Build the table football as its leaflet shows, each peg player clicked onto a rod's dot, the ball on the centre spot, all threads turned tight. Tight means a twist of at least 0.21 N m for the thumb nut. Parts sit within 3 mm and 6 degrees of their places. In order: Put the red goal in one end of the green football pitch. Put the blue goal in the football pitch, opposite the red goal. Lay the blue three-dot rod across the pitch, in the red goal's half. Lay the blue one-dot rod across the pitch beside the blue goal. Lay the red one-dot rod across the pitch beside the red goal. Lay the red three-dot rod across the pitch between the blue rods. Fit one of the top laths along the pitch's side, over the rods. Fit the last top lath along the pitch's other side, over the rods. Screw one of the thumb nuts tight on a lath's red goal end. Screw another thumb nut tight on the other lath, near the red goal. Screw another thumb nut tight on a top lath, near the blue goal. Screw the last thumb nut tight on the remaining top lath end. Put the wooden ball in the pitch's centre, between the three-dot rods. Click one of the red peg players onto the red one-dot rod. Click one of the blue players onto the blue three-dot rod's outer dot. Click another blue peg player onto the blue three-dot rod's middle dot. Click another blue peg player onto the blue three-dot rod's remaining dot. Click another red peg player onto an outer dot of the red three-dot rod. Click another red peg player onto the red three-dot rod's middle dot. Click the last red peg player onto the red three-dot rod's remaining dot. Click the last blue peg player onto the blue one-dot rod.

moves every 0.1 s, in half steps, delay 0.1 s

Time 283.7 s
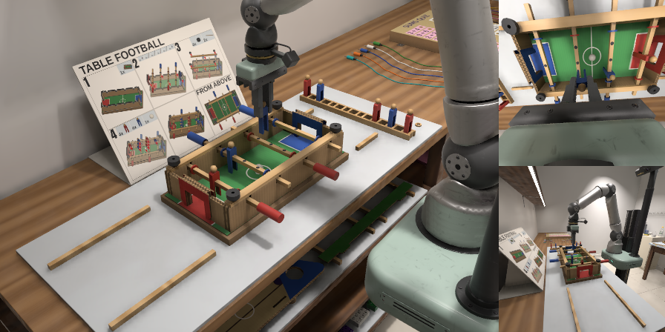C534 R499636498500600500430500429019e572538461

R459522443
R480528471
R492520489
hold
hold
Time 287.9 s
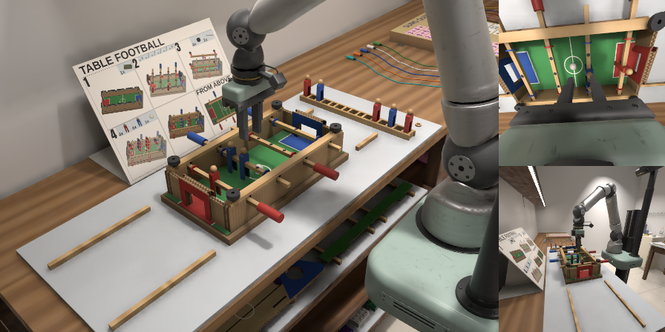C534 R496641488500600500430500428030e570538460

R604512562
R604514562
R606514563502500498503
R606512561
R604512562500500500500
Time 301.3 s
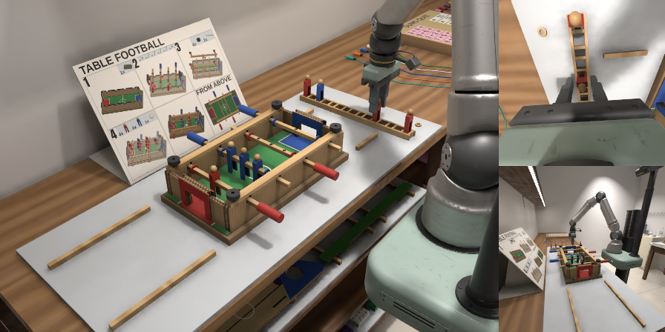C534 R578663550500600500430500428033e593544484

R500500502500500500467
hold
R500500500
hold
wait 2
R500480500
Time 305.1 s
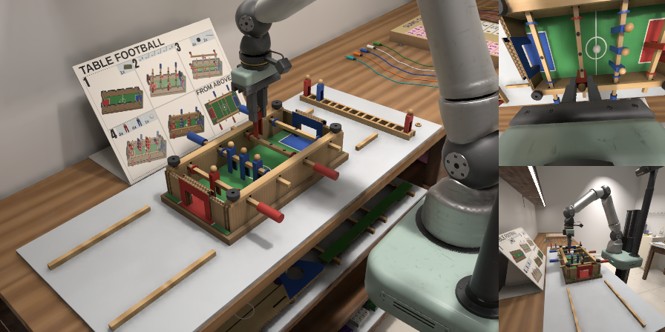C534 R498643507500600500430500429019e569541470

R500546500
R500548500
R500540500
R500530500
R500522500
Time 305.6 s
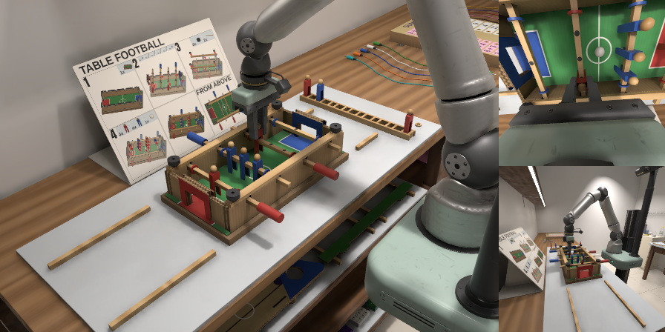C534 R498654507500600500430500429019e565544474

R500518500
R500518500
R500516500
R500504500
R500494500
R500492500
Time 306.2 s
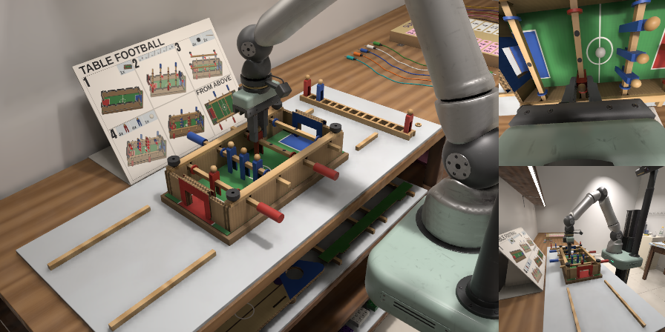C534 R498656507500600500430500429019e564545475

hold
hold
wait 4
R500502500
R500506500
hold
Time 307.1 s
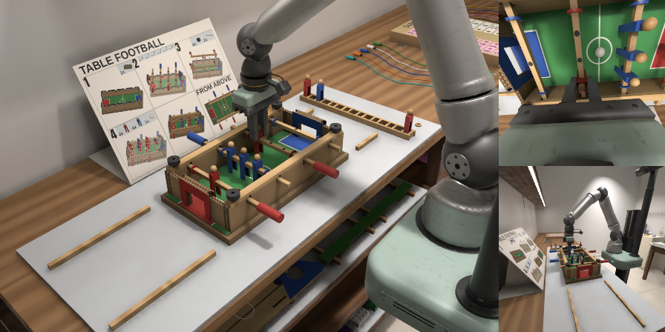C534 R498655507500600500430500429019e564544475

R500502500500500500511
hold
hold
hold
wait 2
R500482500
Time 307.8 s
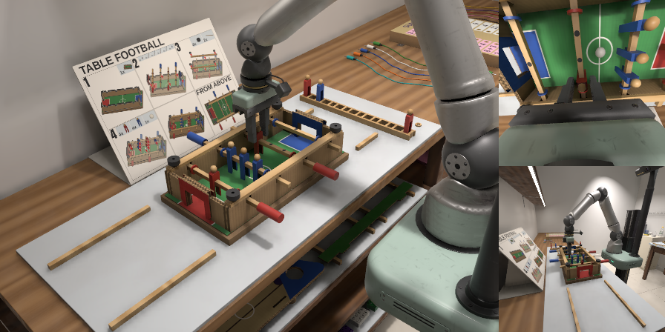C534 R498656507500600500430500429030e564545475

R500460502
R503436506
R509424517
R524446551
R539478587
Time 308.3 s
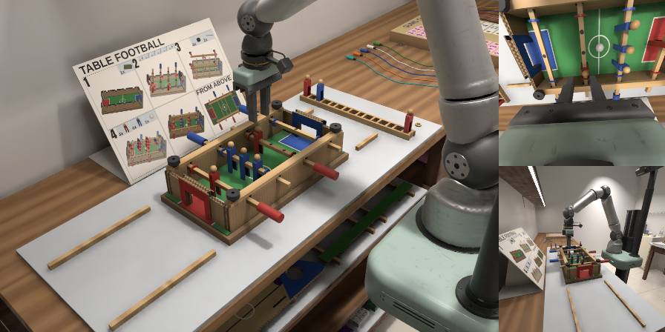C534 R499641510500600500430500429030e568541470

R547504604
R548512606e514522553
R546516607
R548516606500500500503
R547516604
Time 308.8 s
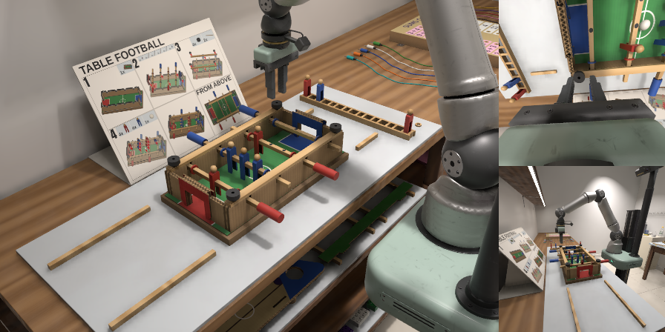C534 R512643539500600500430500429030e572546482

R547516604
R547516604
R547516604
R548518606
R547516602502498500500
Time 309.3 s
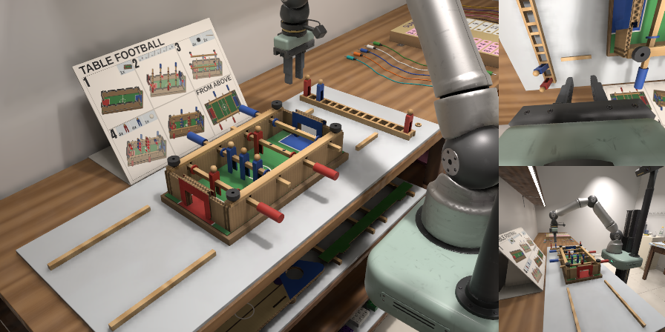C534 R525647567500600499430500429033e574556497

R544514595
R538512583
R527510563
R518506542
R509504521
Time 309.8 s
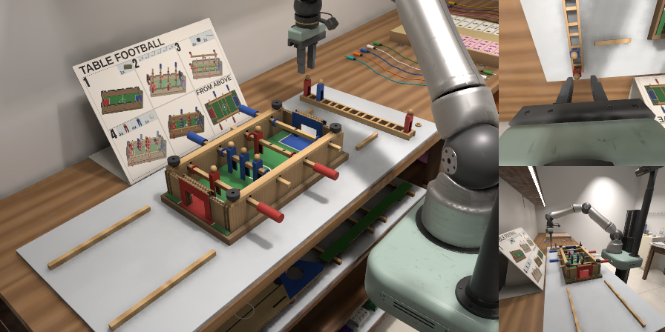C534 R535651589500600500430500428033e575569511

R503502508
hold
hold
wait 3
R500516500
R502534500
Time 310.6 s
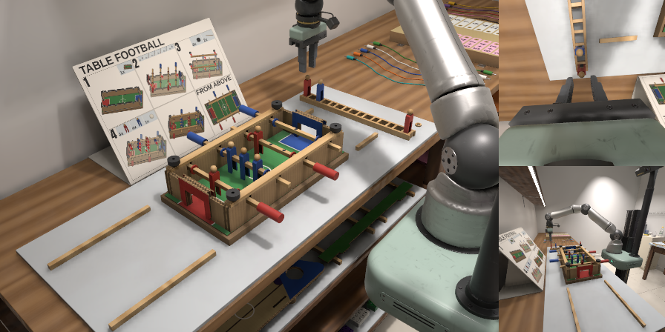C534 R535651591500600500430500428033e575571512

R502546500
R502548500
R500540498e506514511
R500528498
hold
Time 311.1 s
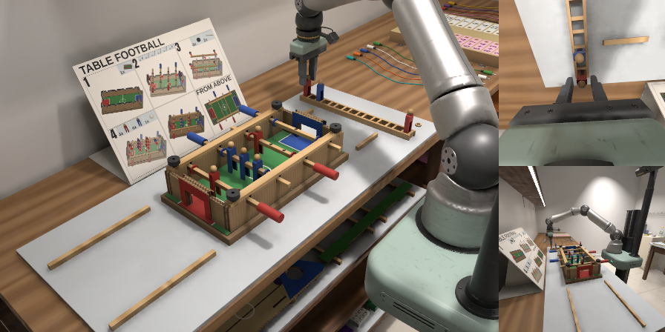C534 R536662591500600500430500428033e576574515

R498504500
hold
R500500500500500500467
hold
hold
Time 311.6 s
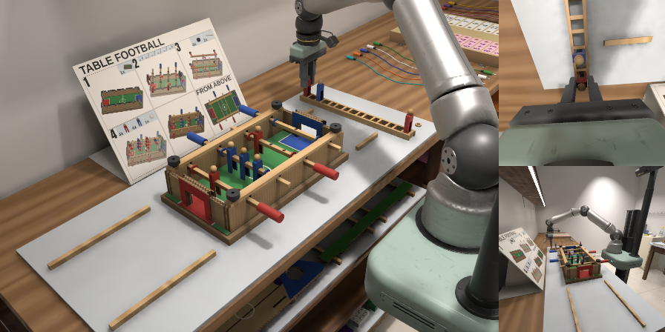C534 R536664591500600500430500428022e576575515

hold
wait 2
R500480500
R497454496
R494424487
R490406473
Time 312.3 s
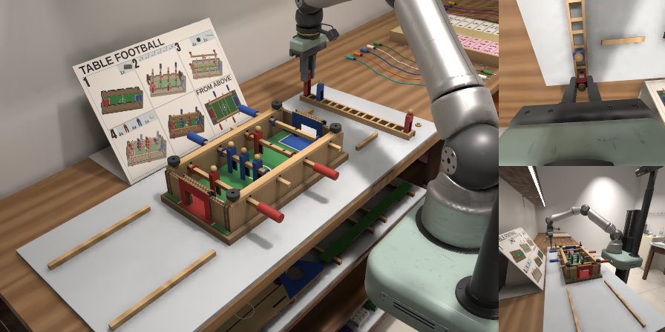C534 R535657590500600500430500428019e576573514

R482402448
R475414423
R467440400
R464466388
R459484383498500500500
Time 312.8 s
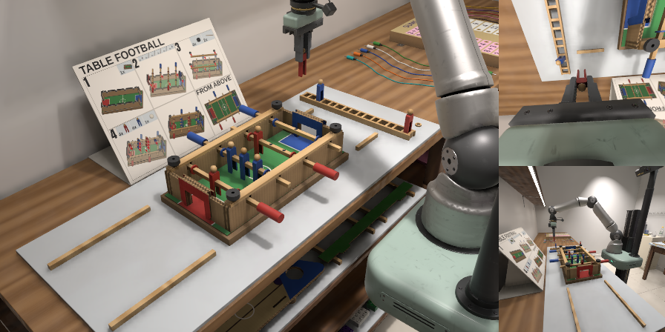C534 R529635571500600501430501428019e577556499

R458492381
R458496379
R460498378
R460498380
R458496381
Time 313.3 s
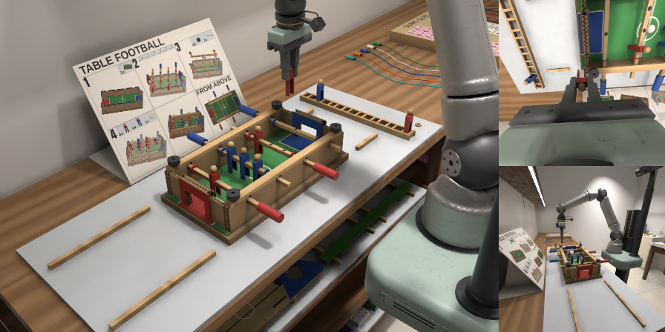C534 R518634537500600501430500428019e576543478

R458498381
R458502381
R462514390
R468528406e497494480
R479536440
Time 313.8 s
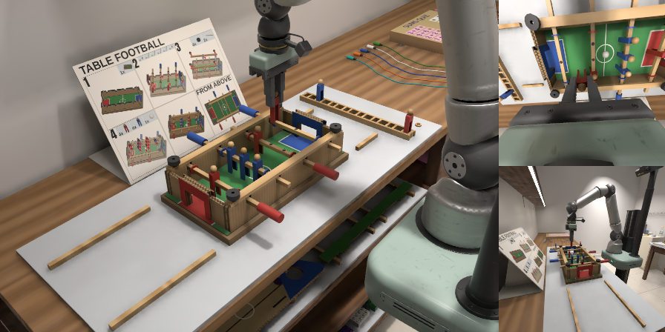C534 R507635506500600501430500428019e576537463

R490536473
R497524490
hold
hold
hold
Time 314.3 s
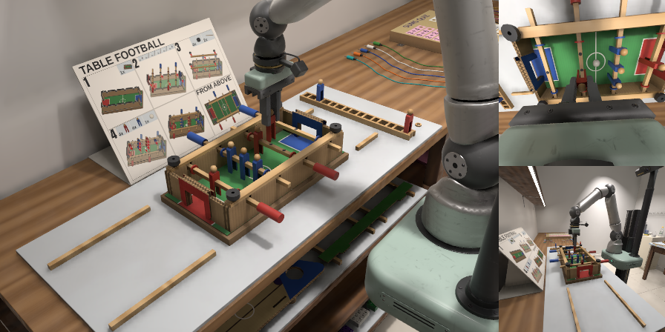C534 R505641500500600500430500428019e575538463

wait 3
R500520500
R498540500
R498552500
R500552500
R500544500
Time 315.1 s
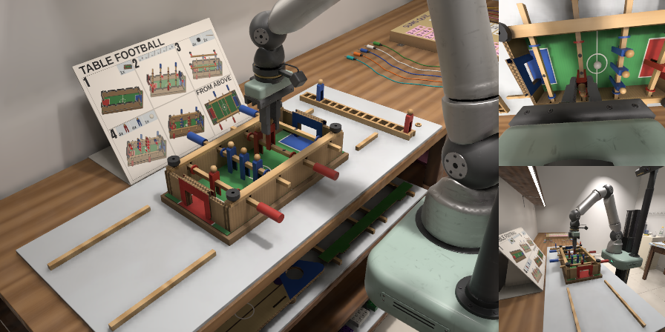C534 R505649500500600500430500428019e572539467

R500534500
R500526500
R500520500
R500518500
R500516500
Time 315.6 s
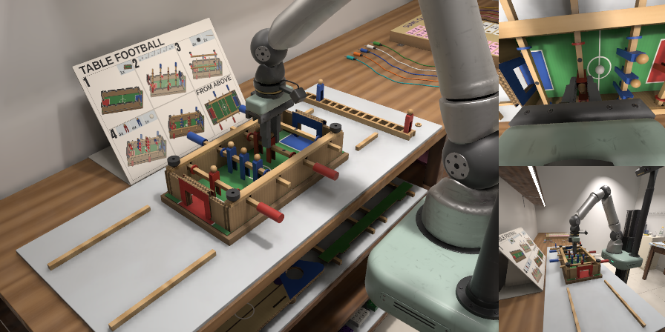C534 R505656500500600500430500428019e569541470

R500504500
R500494500
R500492500
R500492500
hold
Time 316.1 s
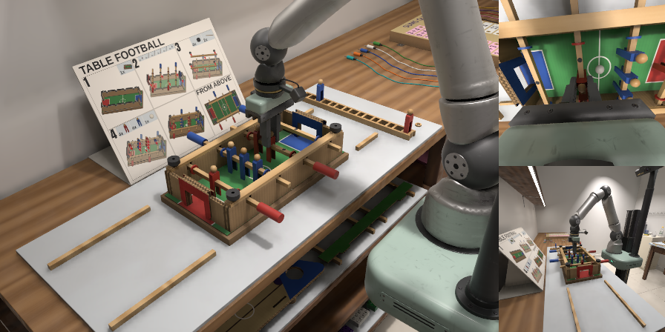C534 R505655500500600500430500428019e569541470

hold
hold
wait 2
R502506500
R502510500
hold
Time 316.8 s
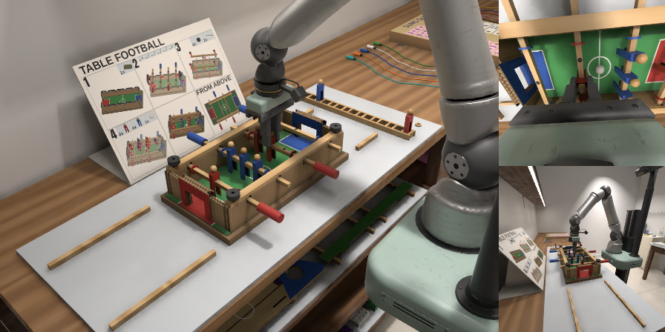C534 R505656500500600500430500428019e570541470

R500502500500500500511
hold
R500500500
hold
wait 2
R500482500
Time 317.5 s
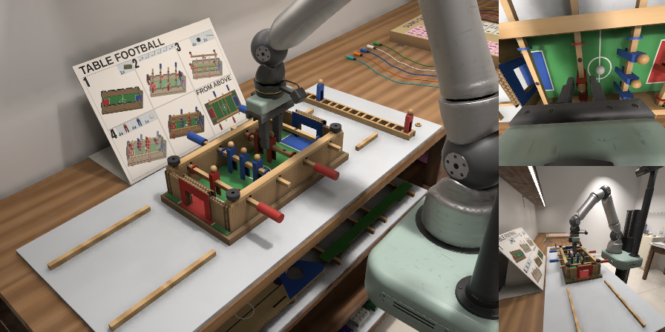C534 R505656500500600500430500428030e569541470

R502458500
R508434503
R522424509
R558446522
R594480535
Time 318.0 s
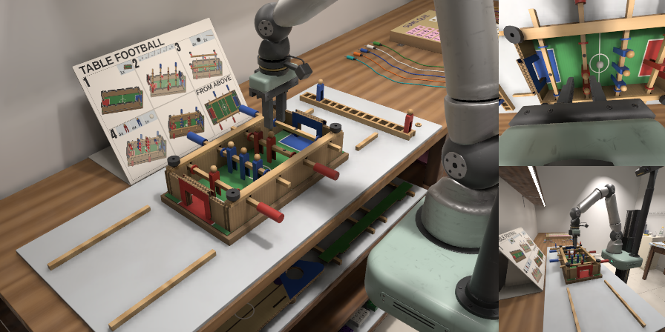C534 R509642501500600500430500428030e575538463

R611504540
R611514540
R611516540
R609514541500500500503
R611514540
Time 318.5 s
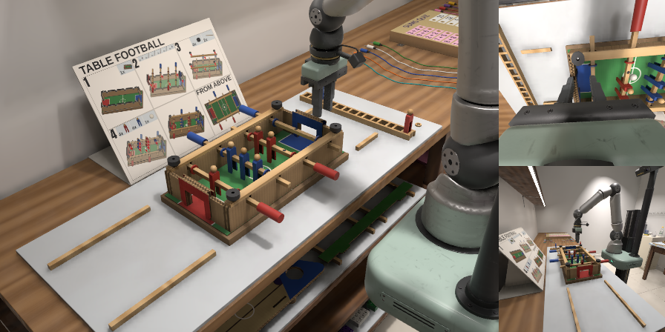C534 R539643513499600500430499428030e585534455

R611516542
R611516540
R611516542
R611516542
R609516541
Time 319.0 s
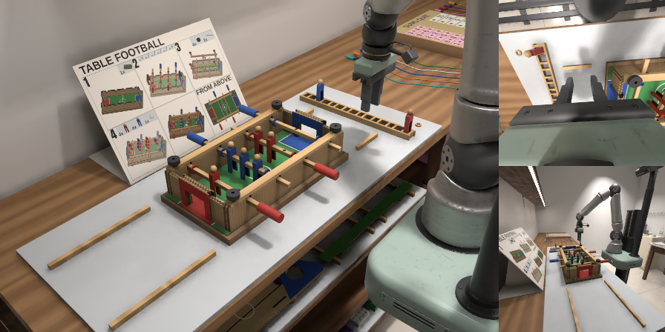C534 R569648524499600500430499428033e590534455

R600514536
R590512533
R567508527502500498500
R545506518
R521502507
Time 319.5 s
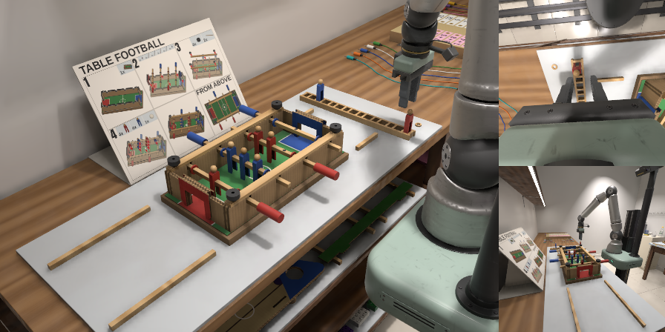C534 R591651532499600500430499428033e595535462

hold
R500500500
hold
hold
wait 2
R500516500
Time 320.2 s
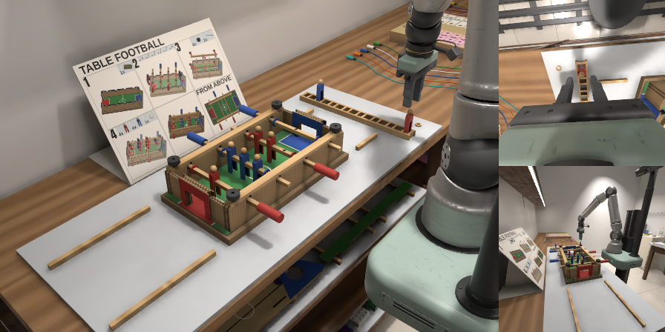C534 R594651533500600500430500428033e595535463

R502532500e510506525
R502544500e513510532
R502548500
R500540500
R500526500
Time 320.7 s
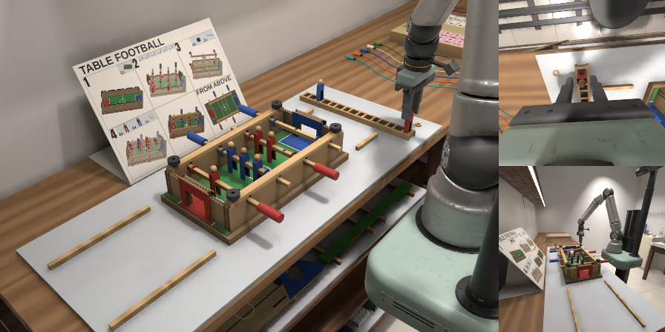C534 R595660533500600500430500428033e597537469

R500512500
hold
hold
R500500500500500500467
hold
hold
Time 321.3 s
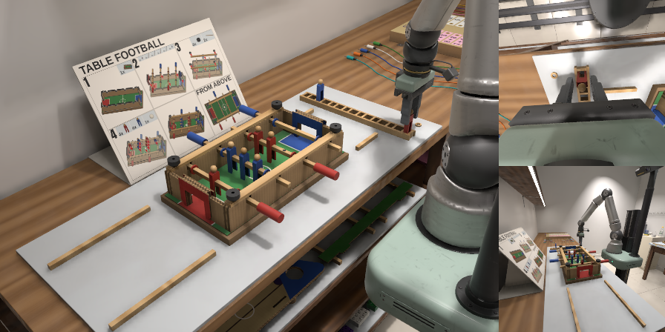C534 R595663533500600500430500428025e597538472

hold
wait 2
R500480500
R498456498
R495430497
R492408497
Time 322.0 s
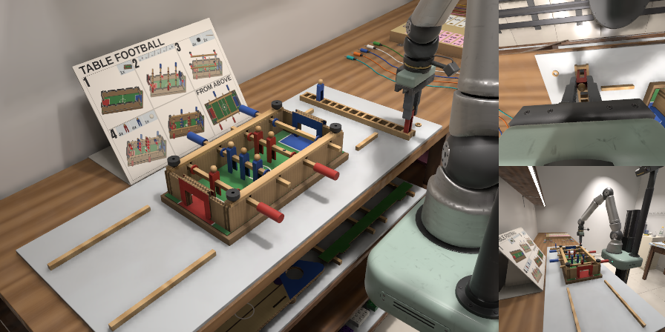C534 R594659533500600500430500428019e597537468

R483392492
R472390486
R452398475
R430414466
R411446458
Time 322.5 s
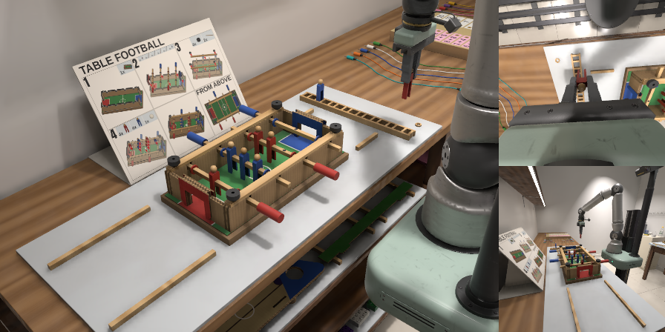C534 R588631530500600501430500428019e593533448

R398478452
R394504449
R394518449
R394524449
R393524447
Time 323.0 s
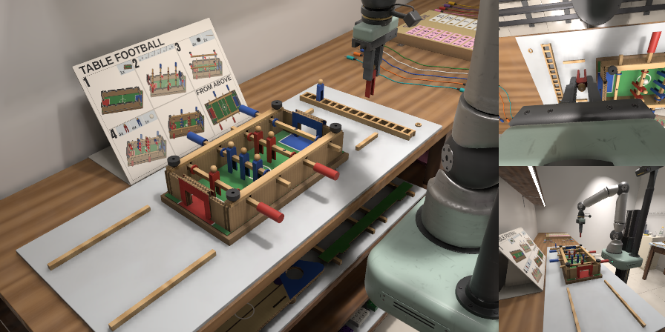C534 R561626517500600501430501428019e591532439

R394524449
R392524449
R392522449
R394522449
R404528453
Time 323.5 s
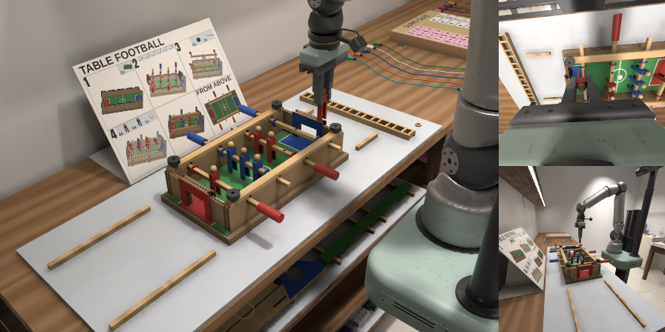C534 R531632502501600500430501428019e587532445

R415532460
R444532474
R472530486
R489520495
hold
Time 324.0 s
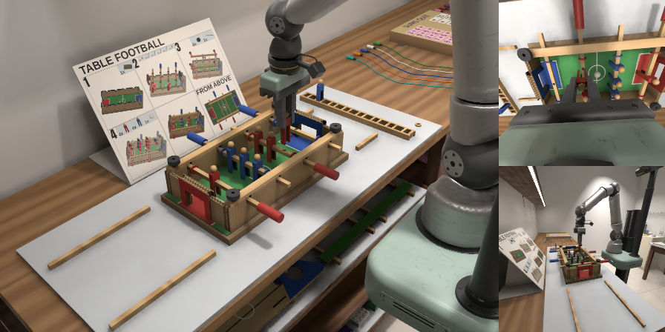C534 R513640493500600500430500428019e580535456

hold
hold
hold
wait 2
R502520500e500504516
R502540500
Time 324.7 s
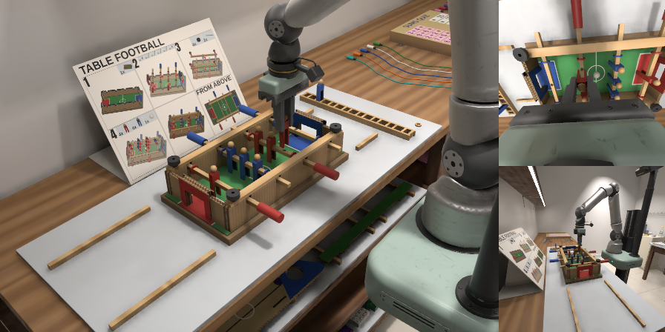C534 R512641493500600500430500428019e580535456

R500552500
R498552498
R500544500
R502534500
R500526500
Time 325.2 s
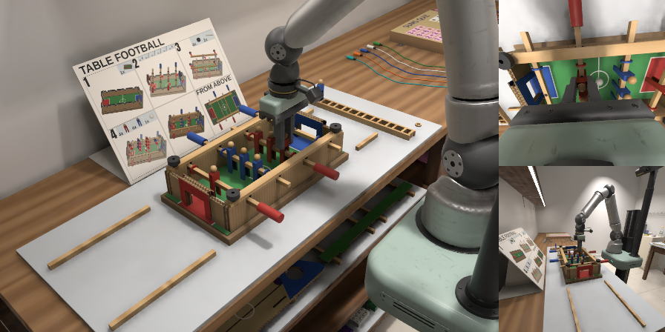C534 R512654493500600500430500428019e576538465

R500522500
R500518500
R500516500
R500502500
R500492500
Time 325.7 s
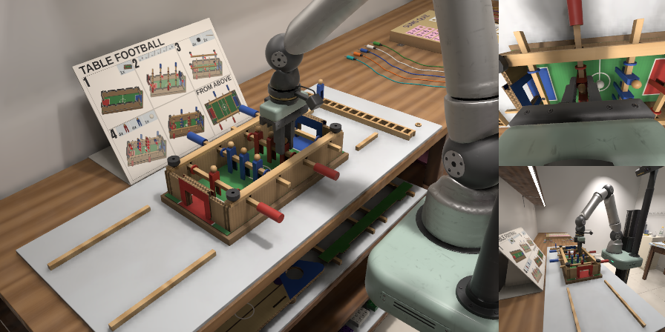C534 R512656493500600501430500428019e575538466

R500490500
hold
hold
hold
hold
hold
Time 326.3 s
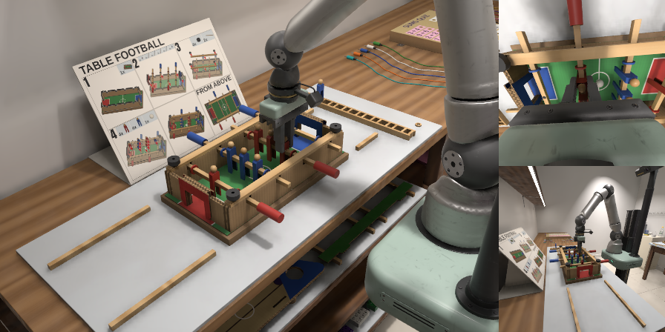C534 R512655493500600500430500428019e576538465

hold
R500504500
R500508500
hold
R502502500500500500511
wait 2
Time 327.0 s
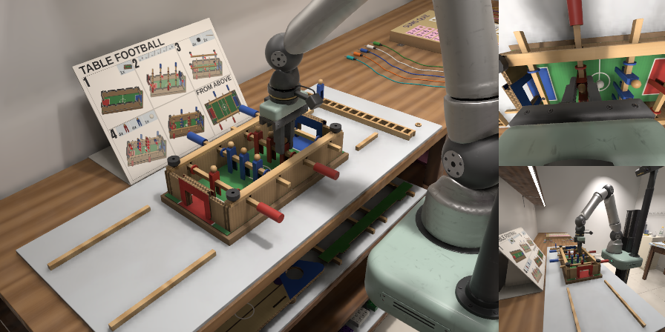C534 R512656493500600500430500428019e575538466

hold
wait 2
R500482500
R500458502
R503434508
R507424521
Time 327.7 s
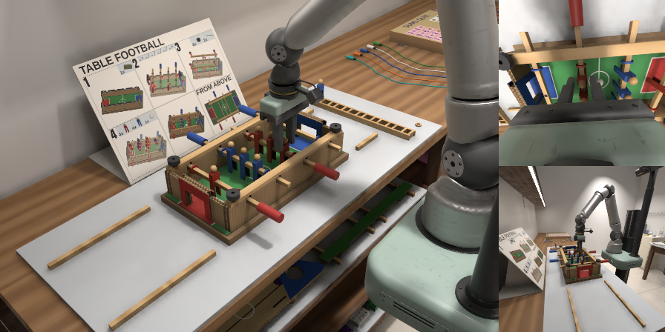C534 R513652493500600500430500428030e577537463

R520446558
R532480594
R538506612
R540514611
R540516611e508522568
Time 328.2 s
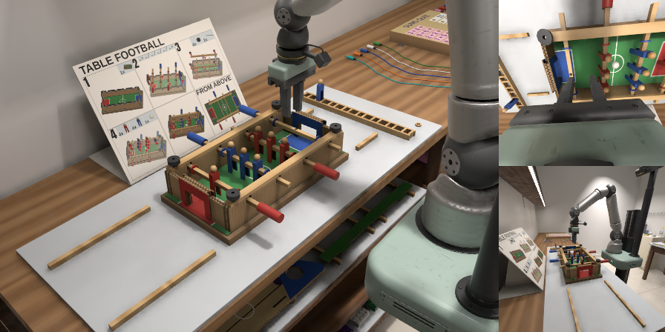C534 R519641512500600500430500428030e581537464

R538516612500500500503
R538514612
R538516612
R540516611
R540516611
